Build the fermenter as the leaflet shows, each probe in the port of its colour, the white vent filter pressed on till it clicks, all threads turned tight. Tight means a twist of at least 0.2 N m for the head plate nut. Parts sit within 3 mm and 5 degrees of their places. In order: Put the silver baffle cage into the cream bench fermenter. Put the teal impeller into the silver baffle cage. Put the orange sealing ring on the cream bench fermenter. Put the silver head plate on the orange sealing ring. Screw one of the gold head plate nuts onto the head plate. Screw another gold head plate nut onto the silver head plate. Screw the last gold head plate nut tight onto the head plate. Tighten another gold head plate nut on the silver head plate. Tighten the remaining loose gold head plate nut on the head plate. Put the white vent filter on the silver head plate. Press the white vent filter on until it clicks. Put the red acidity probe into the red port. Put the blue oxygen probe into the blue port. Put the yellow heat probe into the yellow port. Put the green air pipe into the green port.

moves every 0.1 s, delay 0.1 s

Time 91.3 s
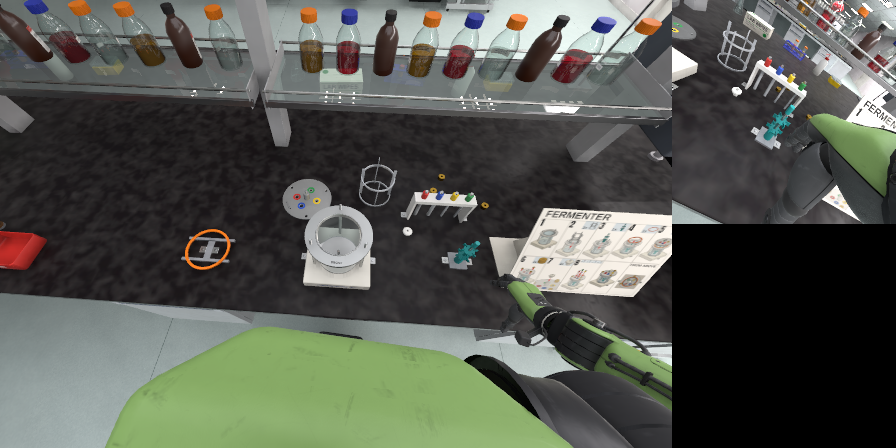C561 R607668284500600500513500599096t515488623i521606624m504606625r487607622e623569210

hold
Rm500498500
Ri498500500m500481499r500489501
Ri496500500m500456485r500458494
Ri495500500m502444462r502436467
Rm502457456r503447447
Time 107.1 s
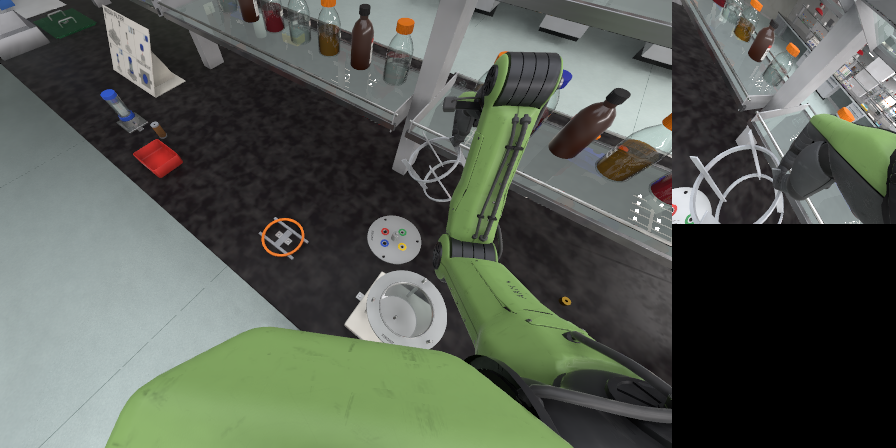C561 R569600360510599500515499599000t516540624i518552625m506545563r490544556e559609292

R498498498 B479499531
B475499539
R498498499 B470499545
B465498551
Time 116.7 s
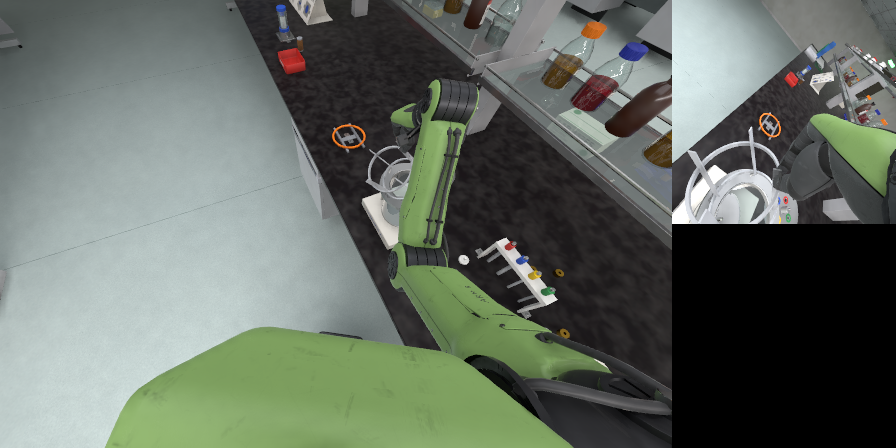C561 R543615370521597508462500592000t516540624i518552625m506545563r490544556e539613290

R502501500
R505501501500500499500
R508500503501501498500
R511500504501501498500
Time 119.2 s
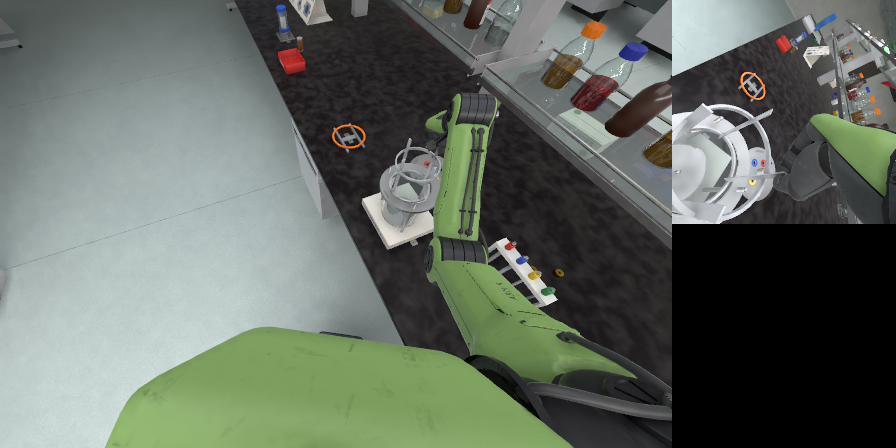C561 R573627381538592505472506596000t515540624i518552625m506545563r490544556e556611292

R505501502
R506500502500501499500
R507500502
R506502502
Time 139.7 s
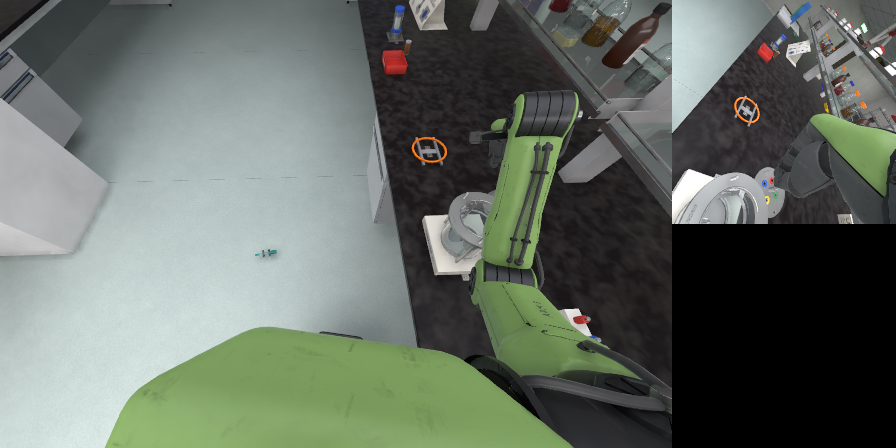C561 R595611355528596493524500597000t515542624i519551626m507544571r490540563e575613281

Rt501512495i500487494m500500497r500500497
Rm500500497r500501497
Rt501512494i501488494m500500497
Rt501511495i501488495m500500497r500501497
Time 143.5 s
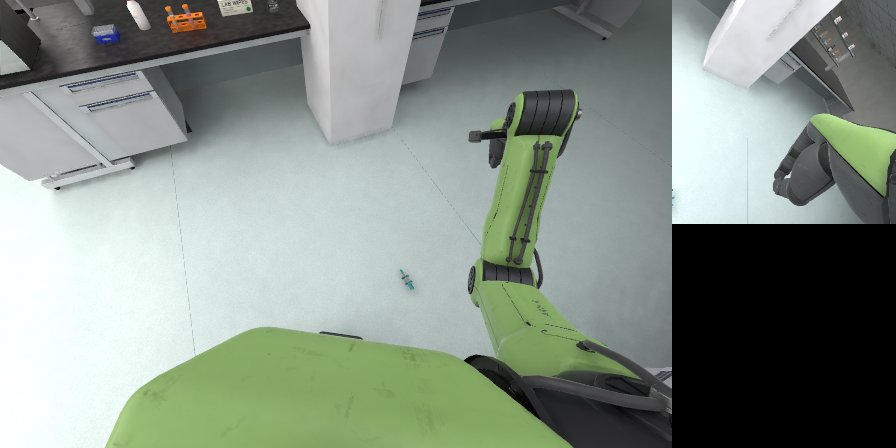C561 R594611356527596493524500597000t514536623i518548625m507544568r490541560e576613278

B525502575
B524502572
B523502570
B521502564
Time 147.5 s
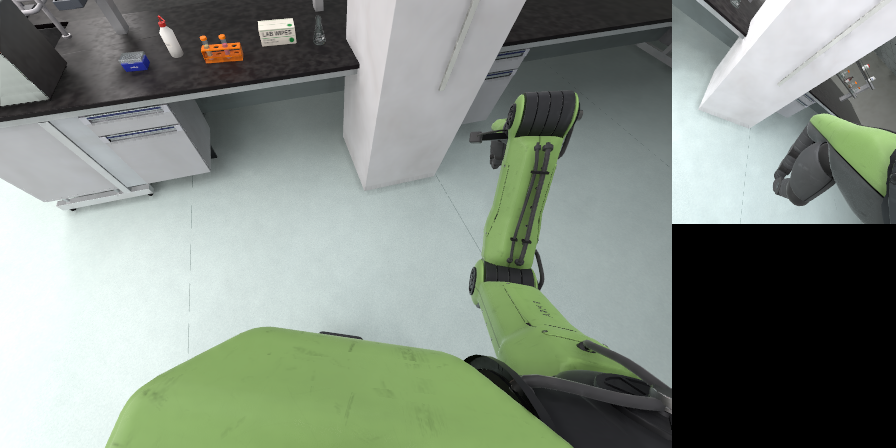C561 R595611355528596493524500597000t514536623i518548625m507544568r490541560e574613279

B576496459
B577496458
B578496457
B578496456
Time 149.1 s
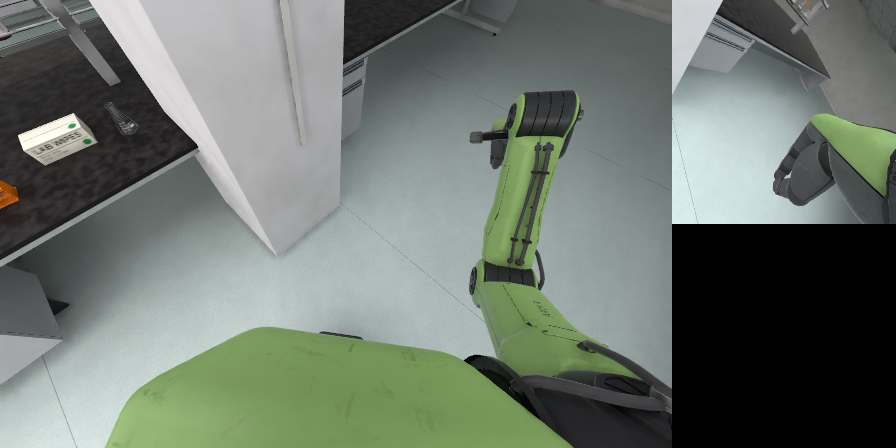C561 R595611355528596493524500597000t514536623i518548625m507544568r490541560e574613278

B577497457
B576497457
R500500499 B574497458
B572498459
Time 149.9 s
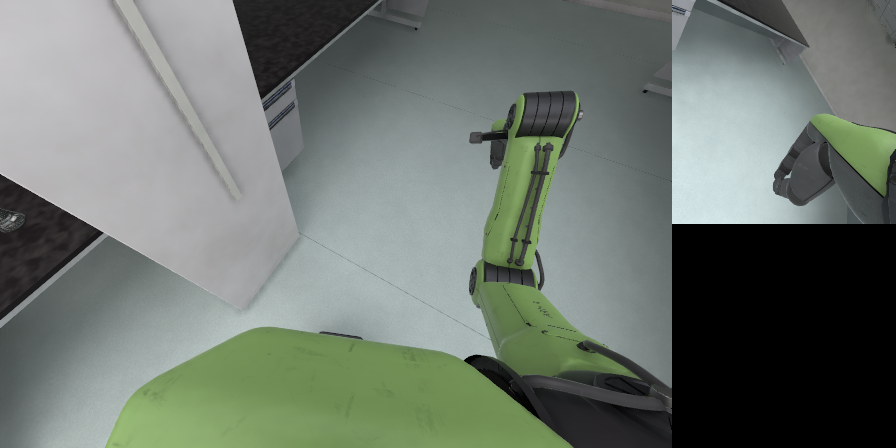C561 R595611355528596493524500597000t514536623i518548625m507544568r490541560e574613278

B563498463
B560498464
B558498466
B555498468
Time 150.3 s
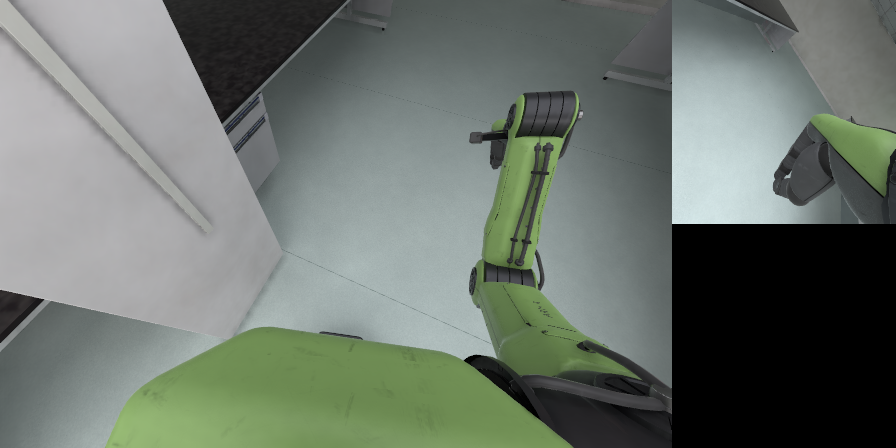C561 R595611355528596493524500597000t514536623i518548625m507544568r490541560e574613279

B552498470
R500500500 B549499472
B547499474
B544499475
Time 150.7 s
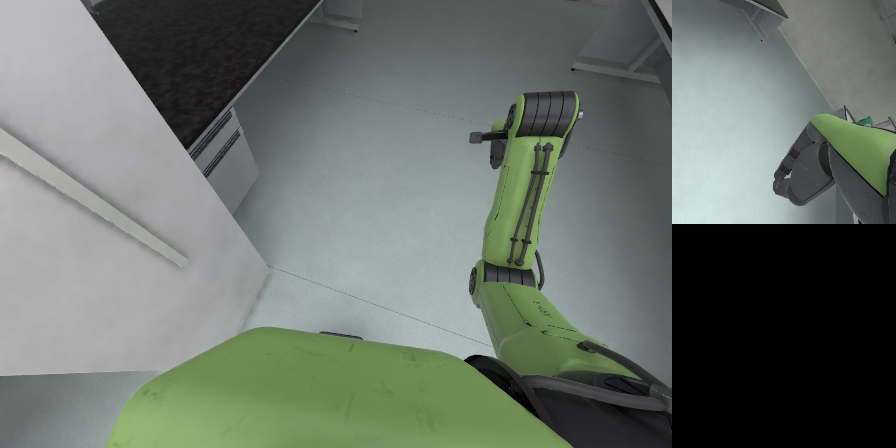C561 R595611355528596493524500597000t514536623i518548625m507544568r490541560e574613279

B541499476
B537499478
B534499480
B531499482
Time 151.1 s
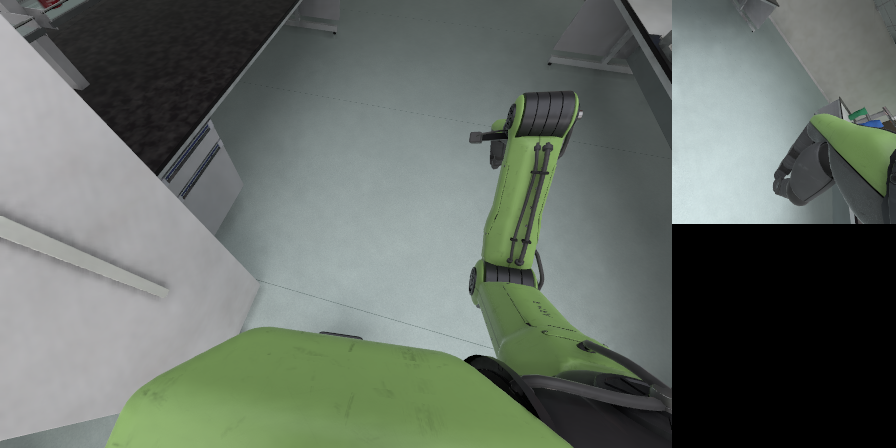C561 R595612355528596493524500597000t514536623i518548625m507544568r490541560e574613280

R499499499 B527499486
B523499488
B520500490
B517500491
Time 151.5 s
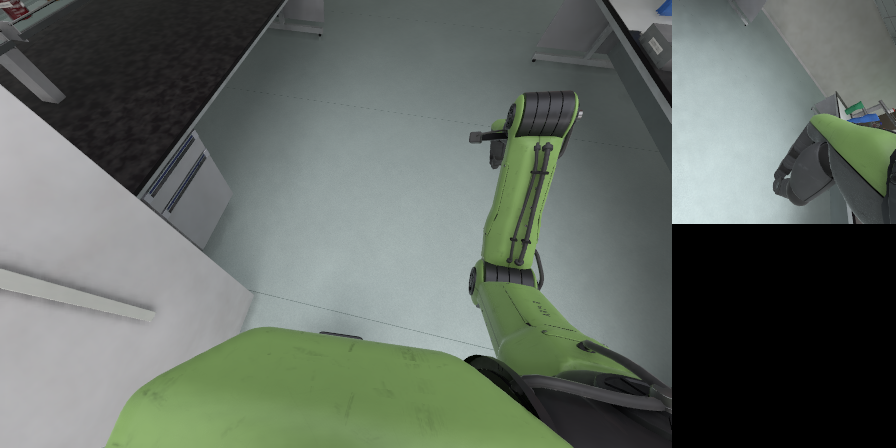C561 R595611355528596493524500597000t514536623i518548625m507544568r490541560e575613280

B513500492
B509500493
B506500495
B503500496
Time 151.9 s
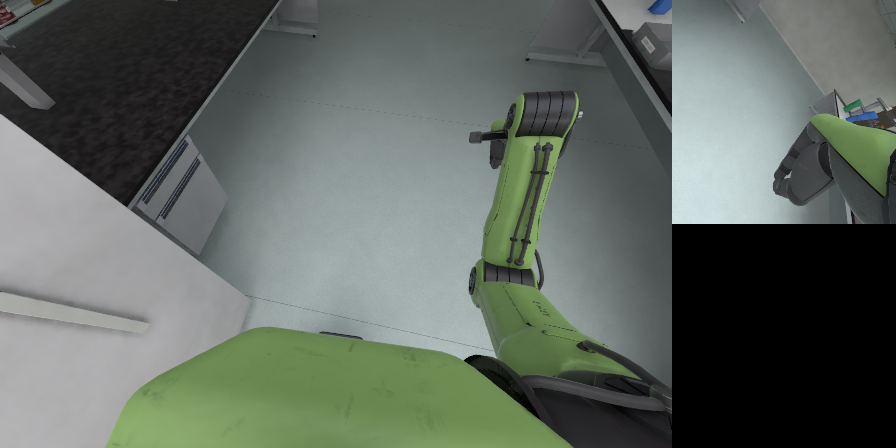C561 R595611355528596493524500597000t514536623i518548625m507544568r490541560e575613281

B506500492
B513499483
B524499473
R502502503 B534499465
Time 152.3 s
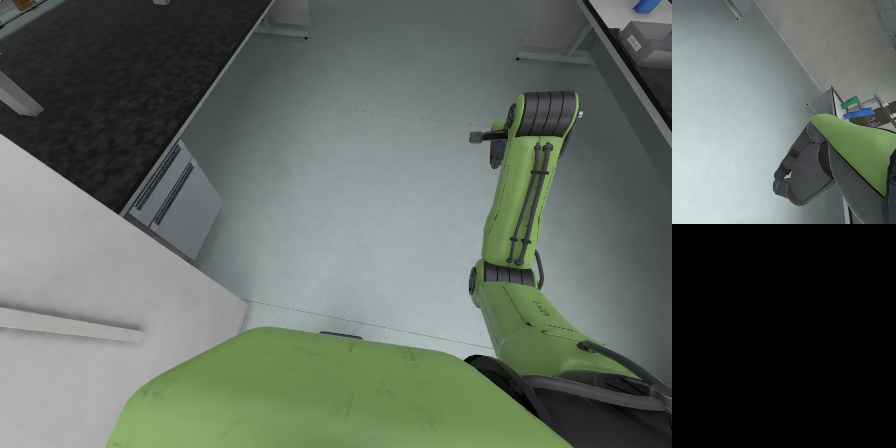C561 R595611356528596493524500597000t514536623i518548625m507544568r490541560e575613282

B543498458
B551498447
B558497439
B563496433
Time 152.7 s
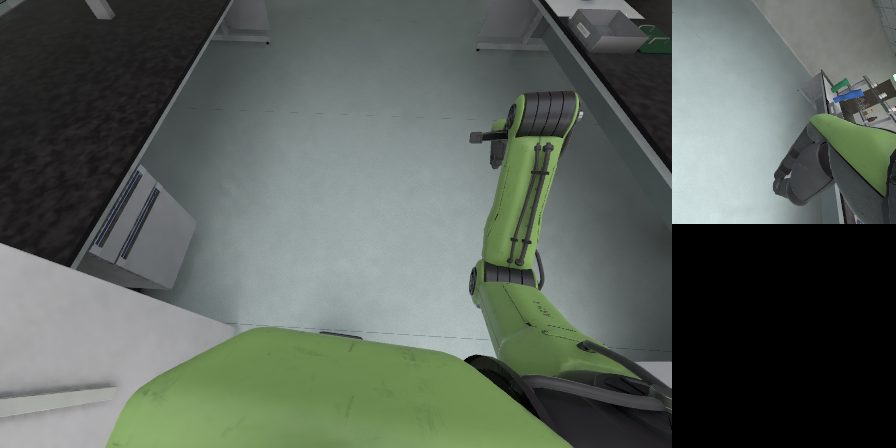C561 R595611355528596493524500597000t514536623i518548625m507544568r490541560e574613280

R502501500 B568495426
B571495423
B573495422
B573495421
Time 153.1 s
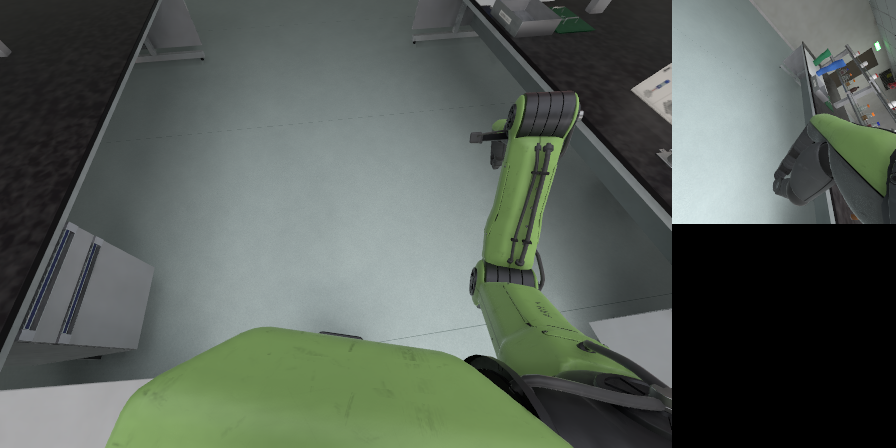C561 R595611355528596493525500597000t514536623i518548625m507544568r490541560e574613279

B572494421
B570495423
B566495429
B561496435
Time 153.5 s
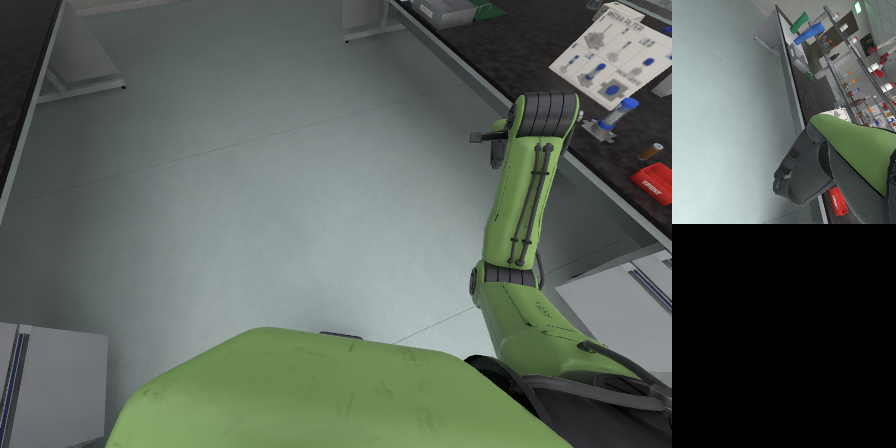C561 R595611355528596493525500597000t514536623i518548625m507544568r490541560e574613279

B555496440
B548497449
B539498459
R499499498 B530498470
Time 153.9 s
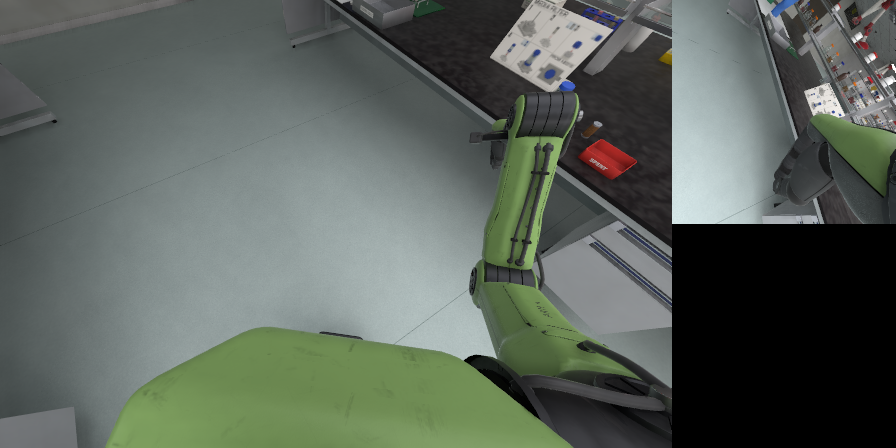C561 R595612355528596492524500597000t514536623i518548625m507544568r490541560e574613279

B521499480
B511499490
R498498499 B503499495
B500499489
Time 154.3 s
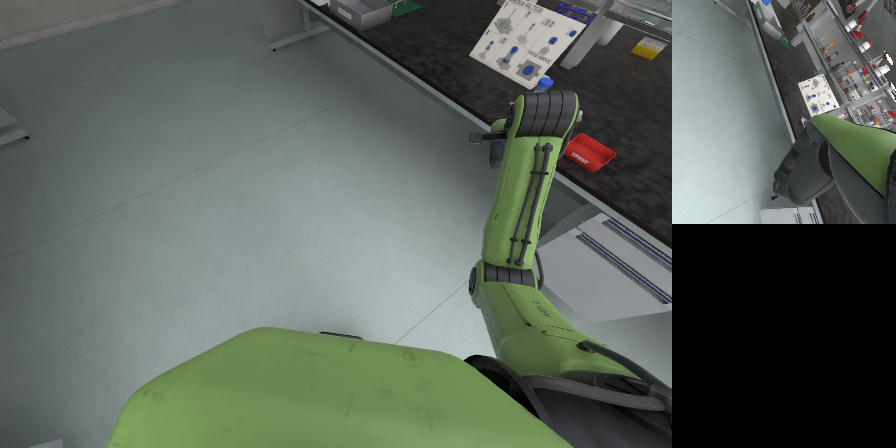C561 R594612355528596493524500597000t514536623i518548625m507544568r490541560e575613280

B502499477
R502500499 B504499464
B505499455
R502501501 B506499446
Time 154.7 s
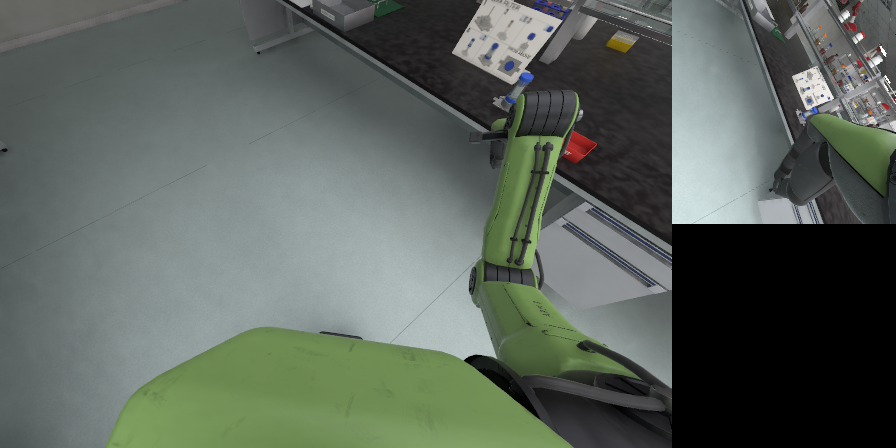C561 R595611355528596493524500597000t514536623i518548625m507544568r490541560e574613282

R500500499 B507499439
B508498432
B508498427
B509498422
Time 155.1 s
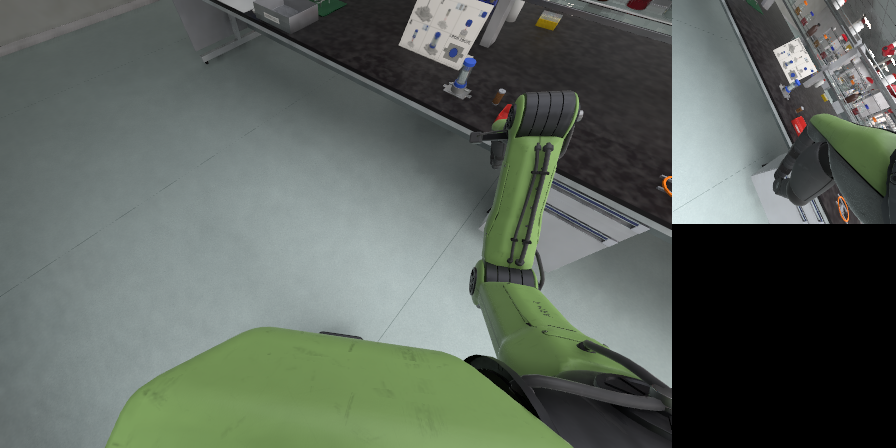C561 R595611355528596493524500597000t514536623i518548625m507544568r490541560e574613283

R501500500 B509498419
B509498417
B509498417
B509498417
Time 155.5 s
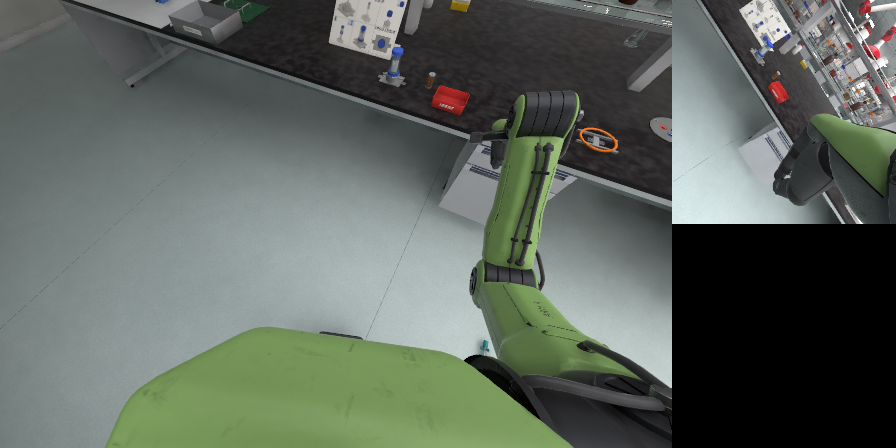C561 R595611355528596493525500597000t514536623i518548625m507544568r490541560e573613283

B509498420
B508498424
B507498431
B506498437
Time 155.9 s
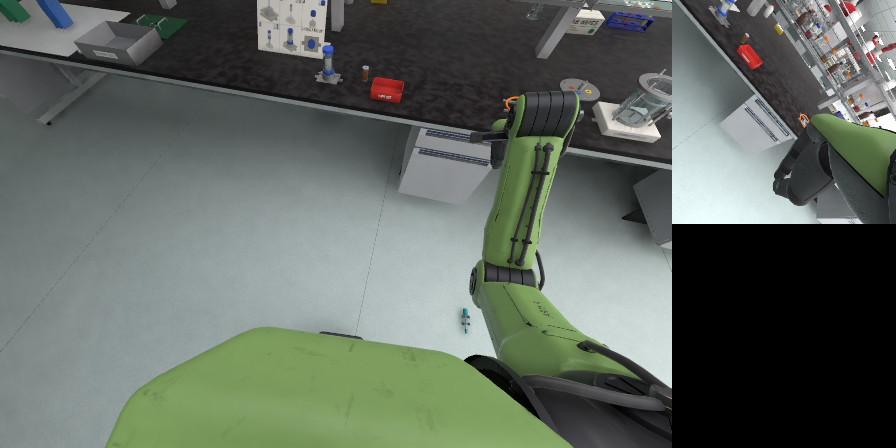C561 R595611355528596493525500597000t514536623i518548625m507544568r490541560e574613282

B506498444
B505498452
R499500500 B503498463
B502498473
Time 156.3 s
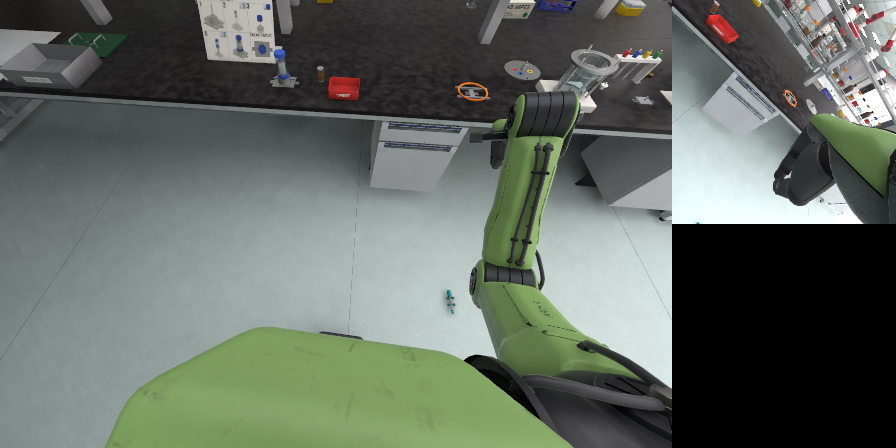C561 R595611355528596493525500597000t514536623i518548625m507544568r490541560e574613282

B501498483
R499499500
R499500501
hold
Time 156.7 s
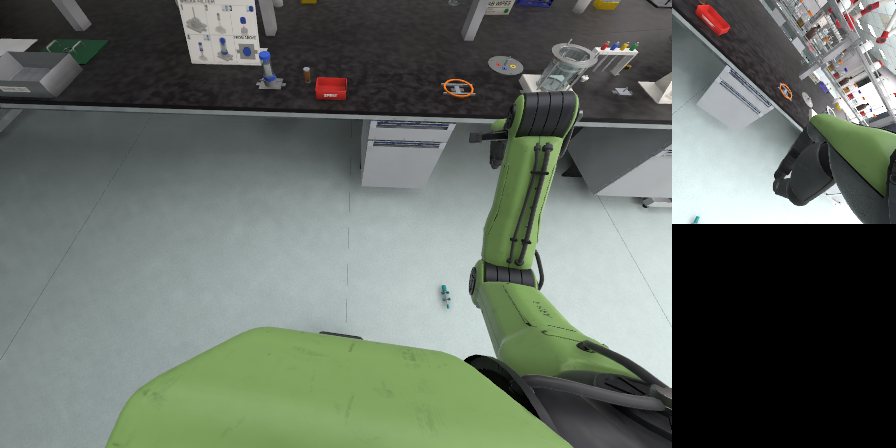C561 R595611355528596493524500597000t514536623i518548625m507544568r490541560e575613281

hold
B501500500
B507500497
B520500492
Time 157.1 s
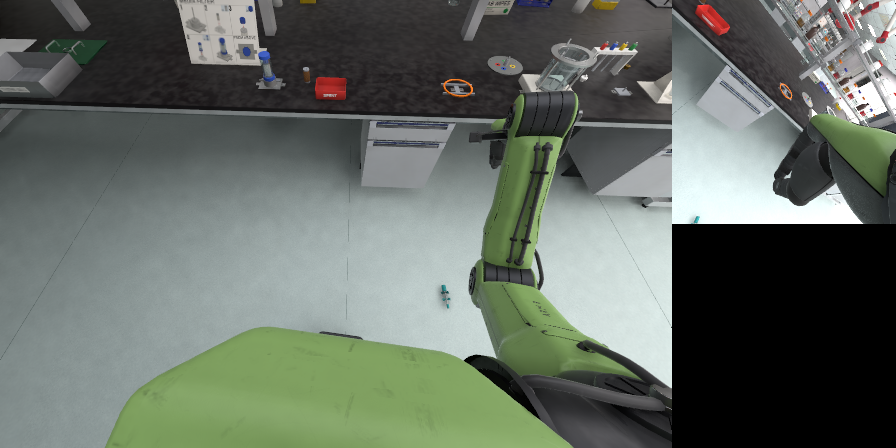C561 R595611355528596493524500597000t514536623i518548625m507544568r490541560e575613281

B536500487
B549500488
B558500484
B562500480
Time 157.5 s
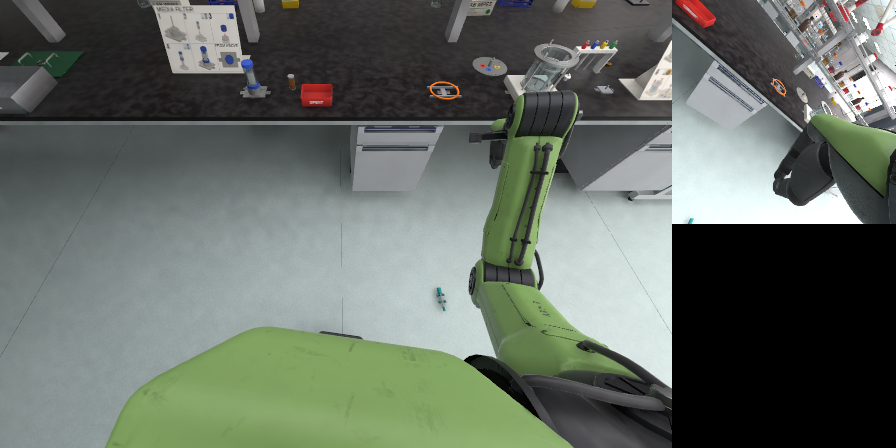C561 R595611356528596493524500597000t514536623i518548625m507544568r490541560e574613280

B561500479
B555500480
B544501483
B531501489
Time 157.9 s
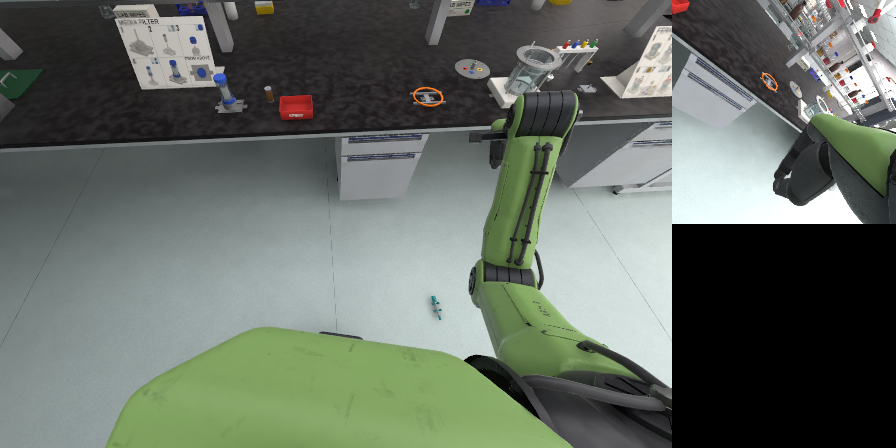C561 R594612355528596493524500597000t514536623i518548625m507544568r490541560e574613279

B515501494
hold
hold
hold
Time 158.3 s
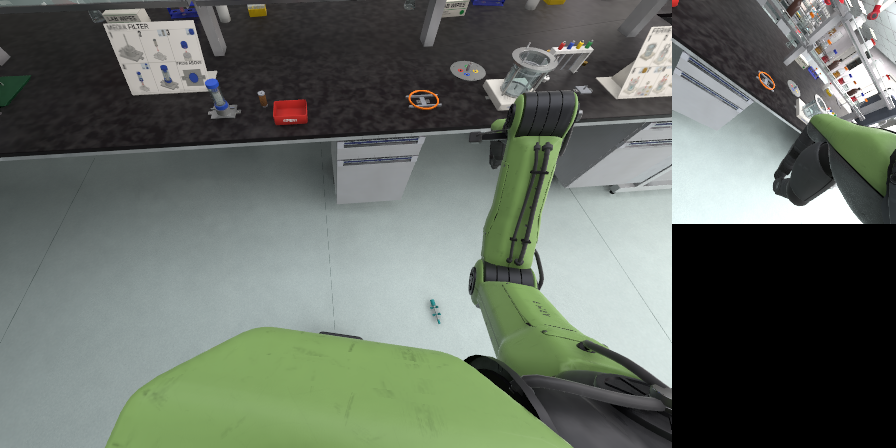C561 R595612355528596493524501597000t514536623i518548625m507544568r490541560e575613281

hold
hold
hold
hold
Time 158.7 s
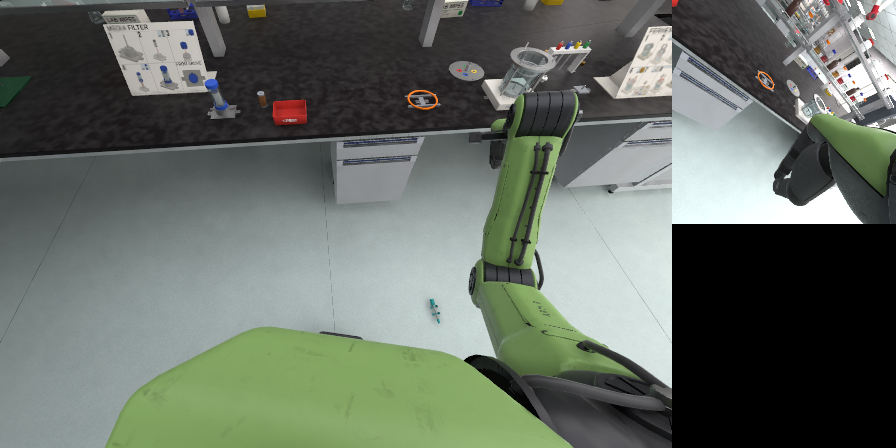C561 R594612355528596493524500597000t514536623i518548625m507544568r490541560e575613281

hold
Ri500501500 B500500500
Rt500494502i500508502m499500507
Rt500479503i500530504m499504529r500500502
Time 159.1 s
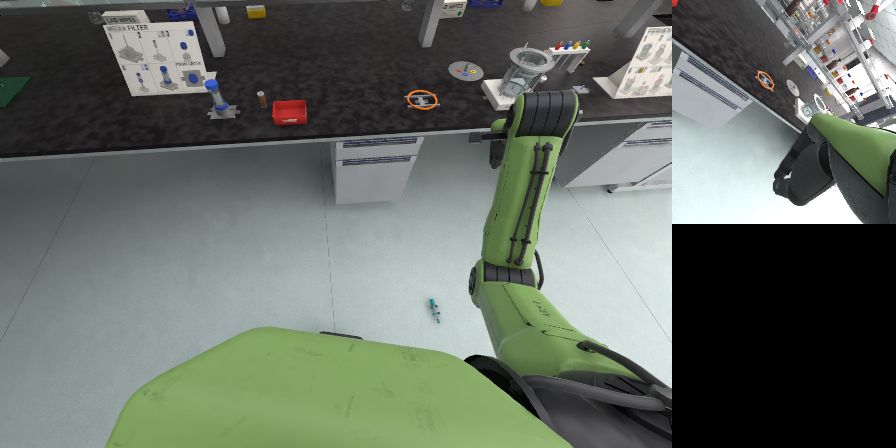C561 R595611355528596493524500597000t514536623i518548625m507544568r490541560e575613281

Rt499462502i504551502m499535553r500499504
Rt500457498i504549499m500560548r500499505
Ri506532496m500557528r500499504
Ri503514496m502534505
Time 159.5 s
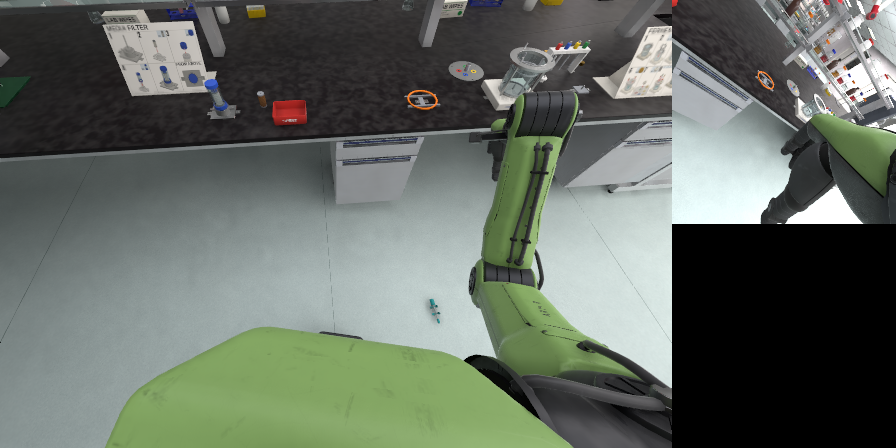C561 R595611355528596493524500597078t514497625i521595627m505584624r490540565e575613281

Rt501495499i502509498m501512500
Ri501507498
hold
hold
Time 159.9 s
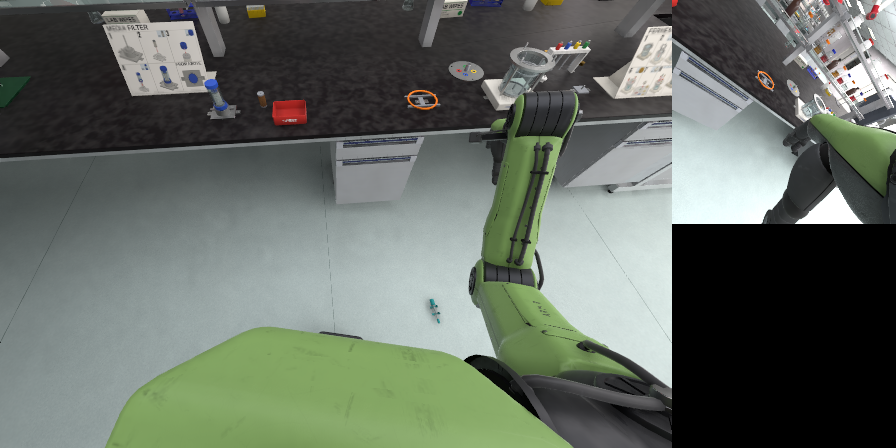C561 R595611355528596493524500597096t515488623i524605624m506606626r490540566e575613281

hold
R503505498502503500500t500511501i500494501m500494499
R506510497504506501500t500516501i500488501m500488499
R511517494507509502500t500515501i500487501
R514521492509512503500t500512500i500489500m500488500
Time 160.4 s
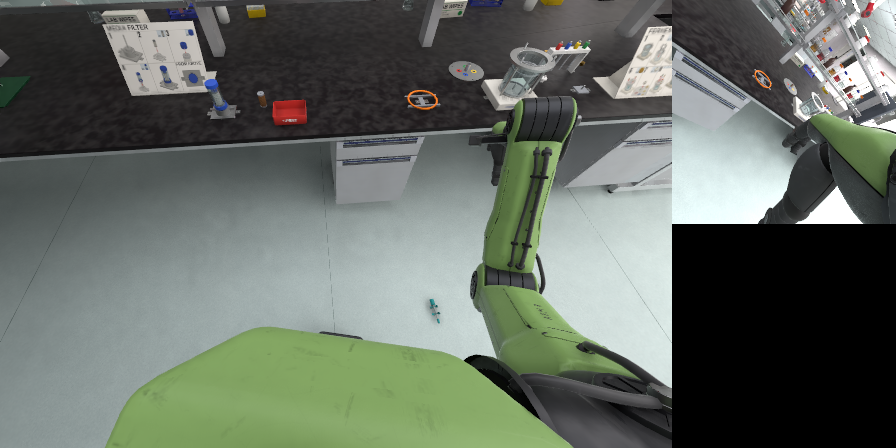C561 R596613355527596494528498596088t515497624i524599626m506600625r490540566e576614279

R516525489510514504500t500514500i500489500m500487500
R517526488511514504500t500514500i500489500m500488501
R519527487512514505500t500514500i500489500m500488500
R519528486513514505500t500510500i500489500m500488500
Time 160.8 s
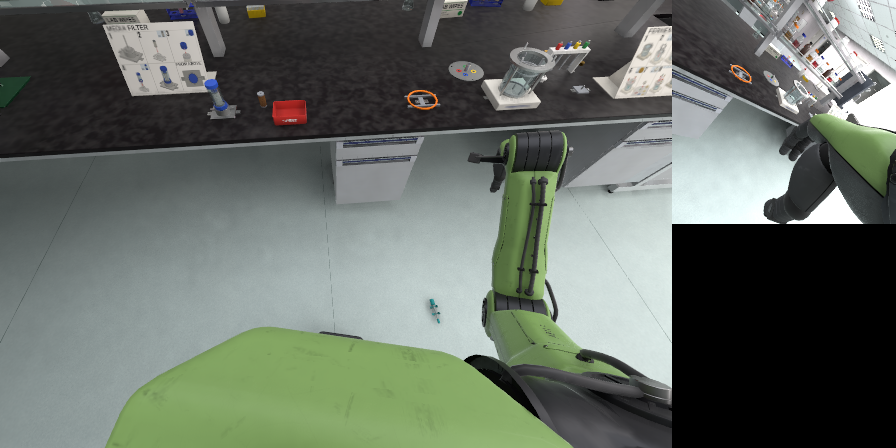C561 R602623351522598503545487588056t515513624i524585626m506585625r490540566e581619267

R519527486513514506500t500502500i500489500m500489500
R520527485513513507500t500501500i500494500m500495500
R520526484513513507500t500498500i500499500m501500500
R521526483513512508500t500505499i500498499m500499499r500500499
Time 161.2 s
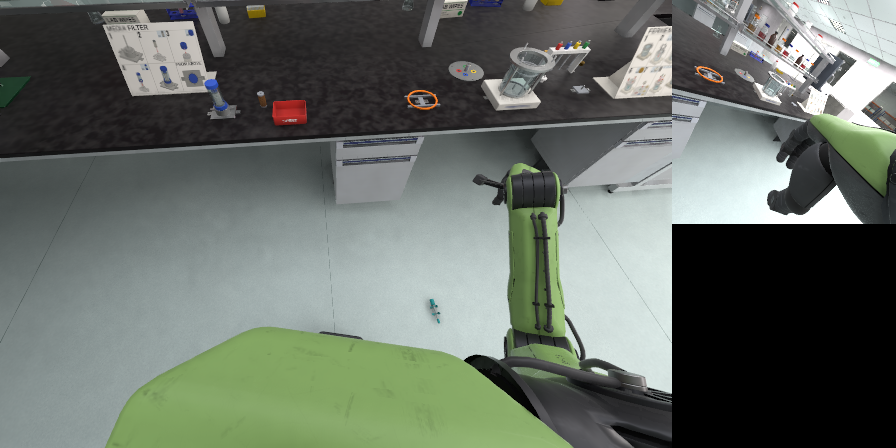C561 R609634346515597517563477574036t515521624i524572626m506572625r490540566e587620251

R521525482513511508500t500502500i500498500m500498500r501500500
R522524481513511509500t500503500i500497500
R523523481513510510500t501507499i499495499m500496499r500500498
R523522480513510511500t500502500i500499500m500499500r499500500
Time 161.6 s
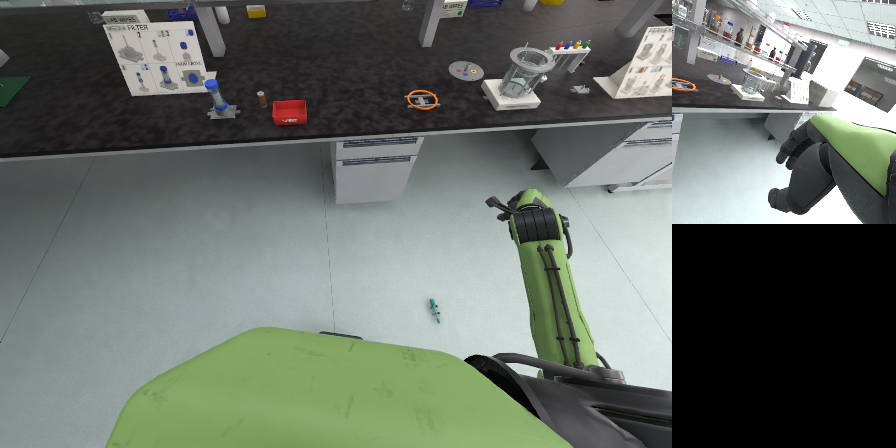C561 R618644340508594533577473558032t515523624i524570625m506571625r490540566e594618235

R524521479513509512500t500499500i500501500
R524518479512509512500
R525517478512508513500r500500501
R526516478512508514500
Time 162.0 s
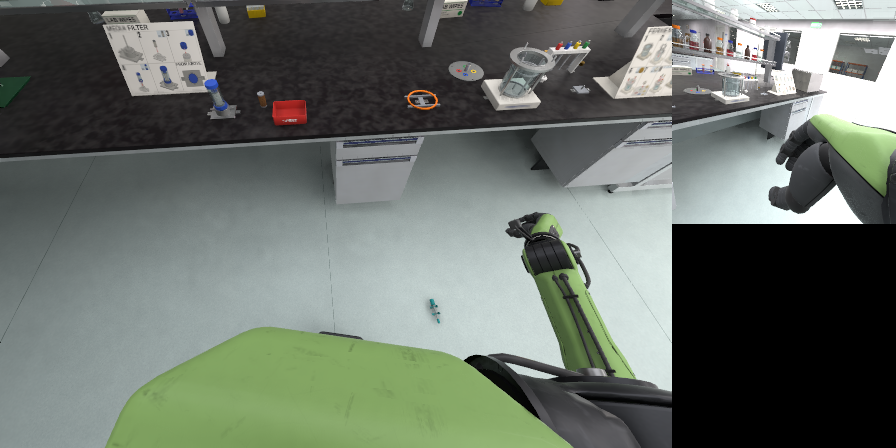C561 R627653332499587549587477543030t515525624i524570625m506570625r490540565e602611223

R526514477511507514500
R526512477510507515500
R526511476509507515500
R526510476509508516500
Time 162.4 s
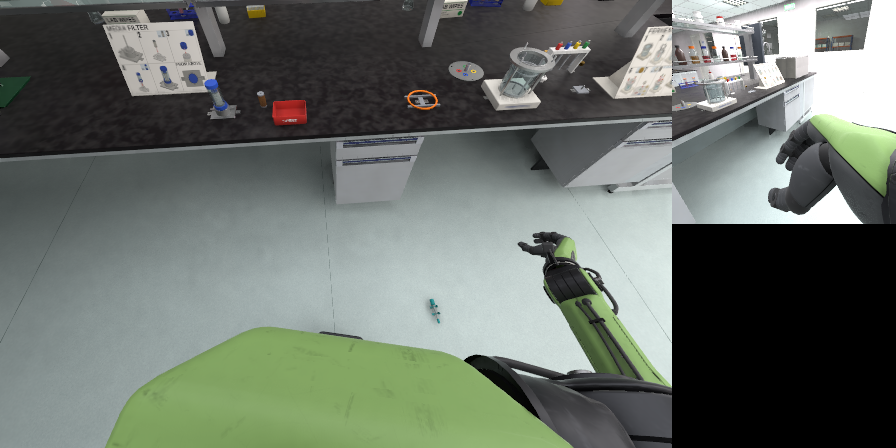C561 R637658323487577562594490531031t515524624i524570625m506570625r490540566e608602216

R526509476508508516500
R525508475508507516500
R525506474507507516500
R524504474507507516500
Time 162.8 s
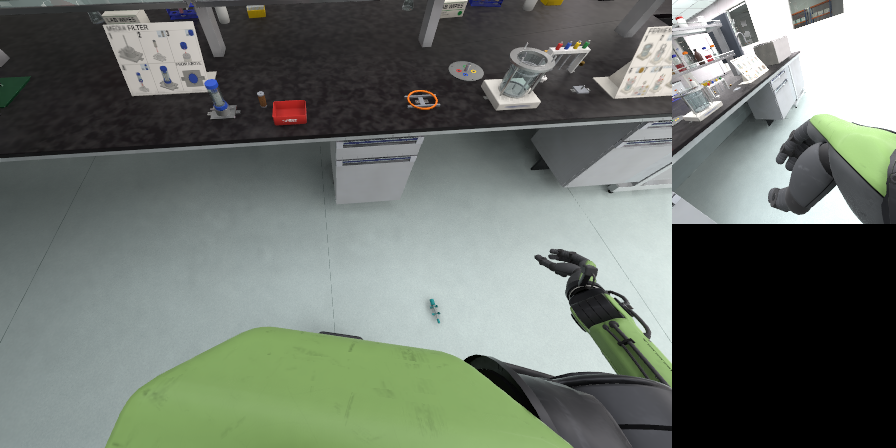C561 R647662313478565573597509521031t515524624i524570625m506570625r490540566e613594212

R522503475506507516500
R520503476505507515500
R516501481504506512500
R511501486503504508500
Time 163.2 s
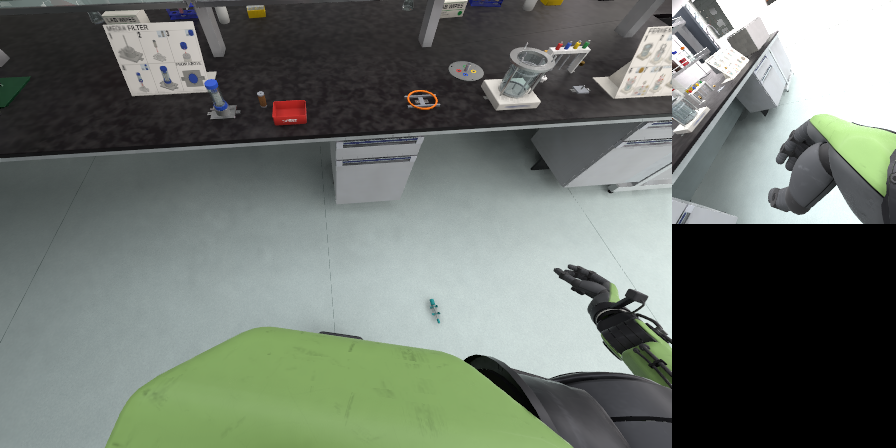C561 R656663303472553580595529514031t515524624i524570625m506570625r490540566e615589210

R505500493501502504500
hold
R500499500500500500500
R500500500
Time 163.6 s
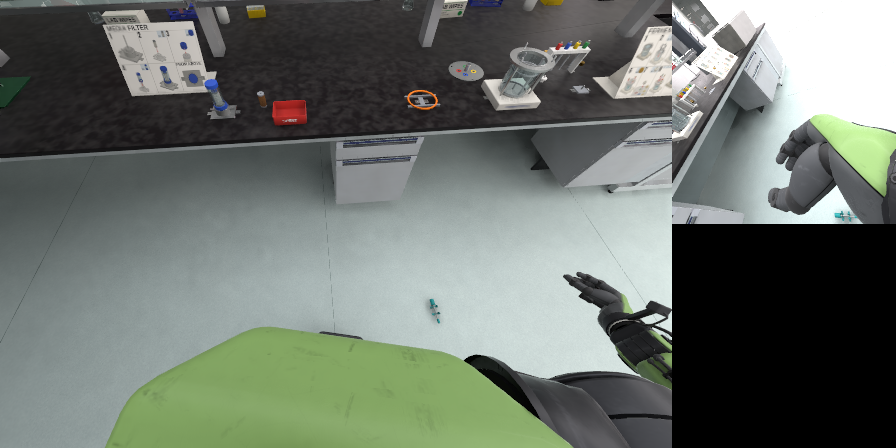C561 R659663300471548583593536511031t515524624i524570625m506570625r490540566e616587210

hold
hold
R500502500
R499504500e500505500
R499508500e501508500
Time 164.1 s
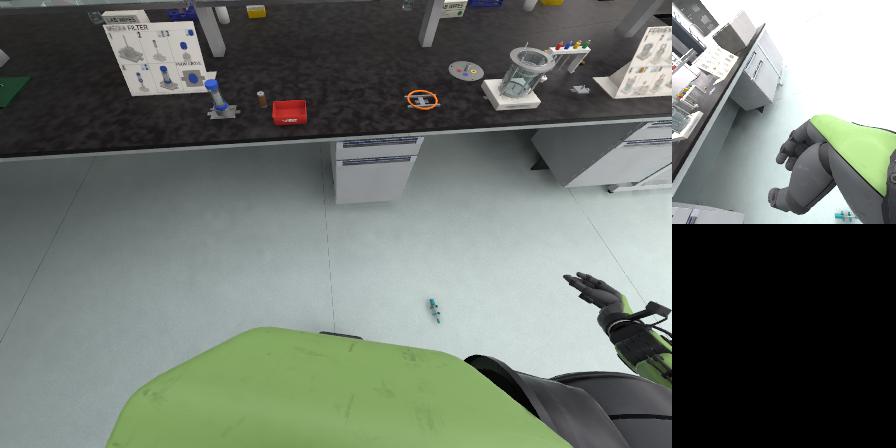C561 R659663299472548583593536511031t515524624i524570625m506570625r490540566e616588210

R500512500e501512500
R500515501e501515500
R500518501e501518500
R500521501e500522500
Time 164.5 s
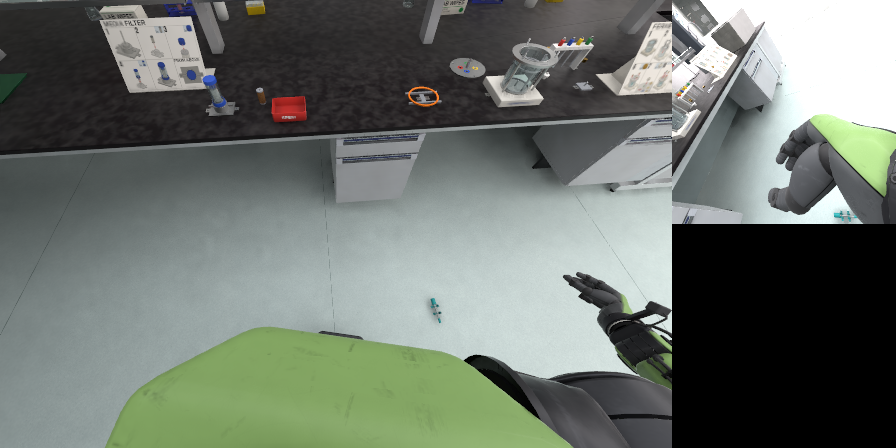C561 R659663300471548583593536511031t515524624i524570625m506570625r490540566e616587210

R500524500e499525500
R500527500e497528500
R500530500e495532500
R500528500e497530500
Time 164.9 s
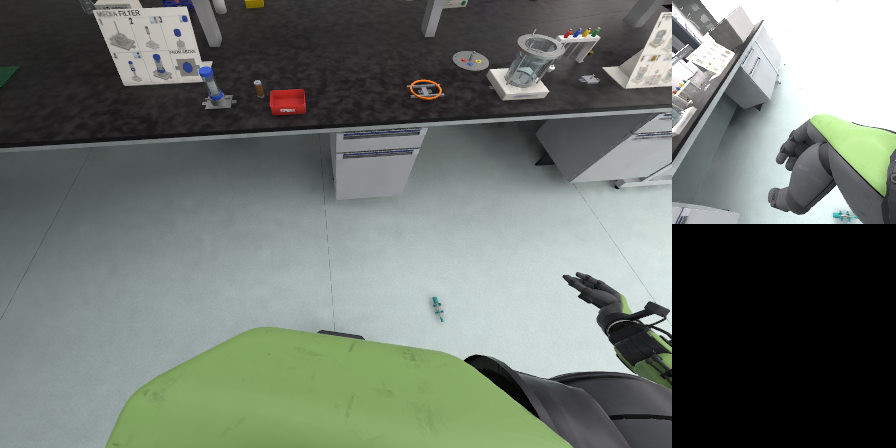C561 R659663299472548583593536511031t515524624i524570625m506570625r490540566e615587210

R500526501e498526500
R501523501e500523500
R500524501e500524500
R500524501e500524500
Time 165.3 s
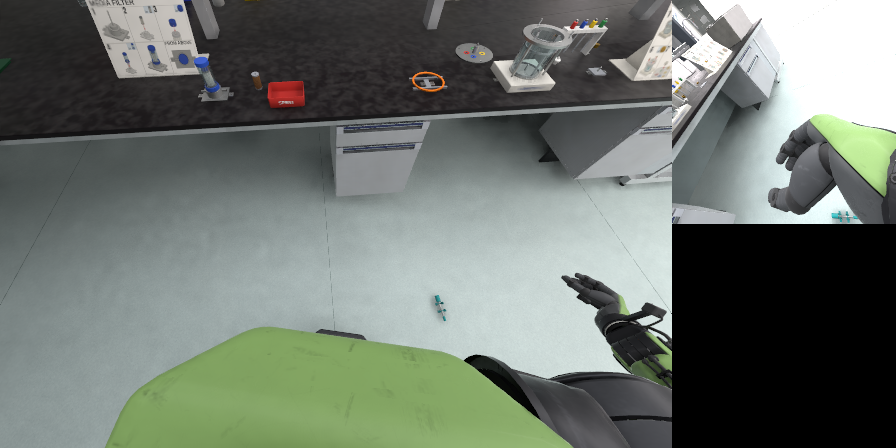C561 R659664299472548583593535511031t515524624i524570625m506570625r490540566e615588210

R500524501e500524500
R501524501e500524500
R501524501e500524500
R500525500e499525500
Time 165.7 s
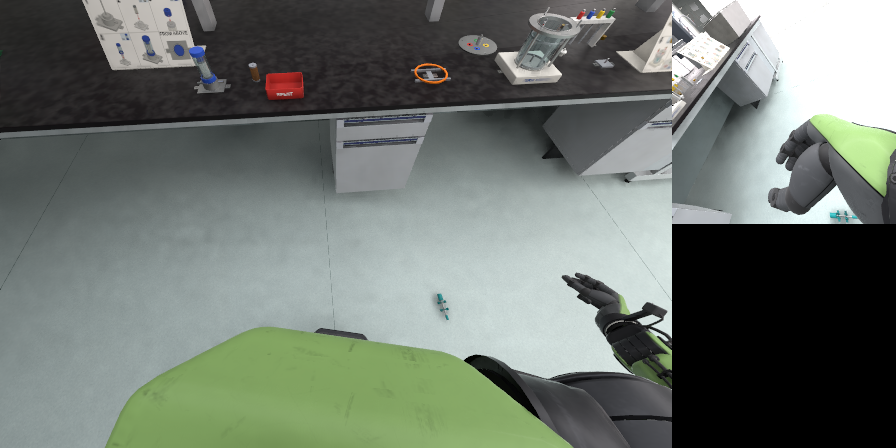C561 R659664299472548583593535511031t515524624i524570625m506570625r490540566e615588210

R500525501e499525500
R500525501e499525500
R500525501e499525500
R500524500e500523500
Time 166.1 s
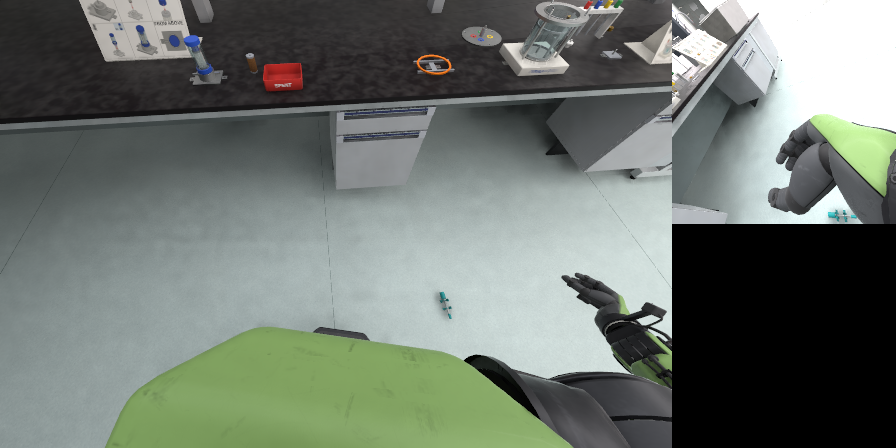C561 R659664300472548583593535511031t515524624i524570625m506570625r490540566e615588210

R500524501e500524500
R501524501e500524500
R501525501e499525500
R500525500e499525500
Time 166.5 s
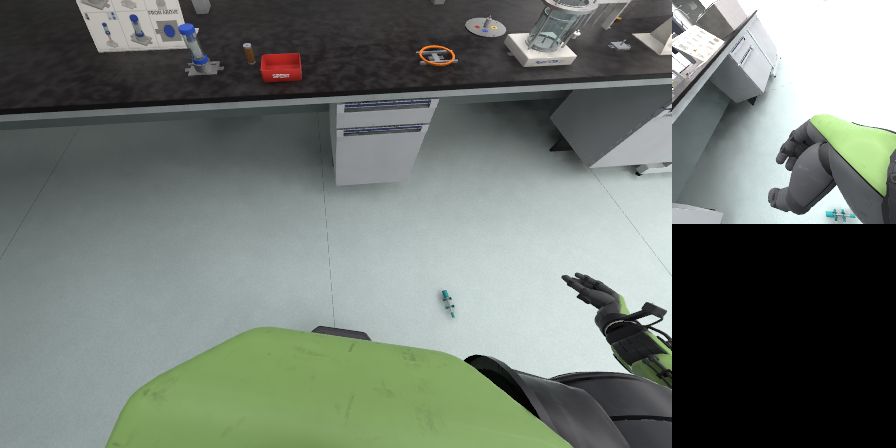C561 R659664299472548583593535511031t515524624i524570625m506570625r490540566e615588210

R500525501e499525500
R500525501e499524500
R501524501e500524500
R501524500e500523500
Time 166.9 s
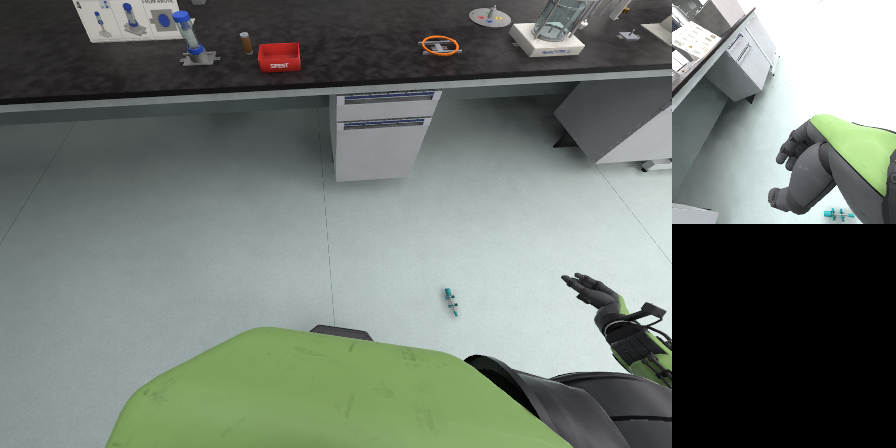C561 R659664299472548583593535511031t515524624i524570625m506570625r490540566e615588210

R500524500e500524500
R500524501e500524500
R500524501e500524500
R500525501e499525500
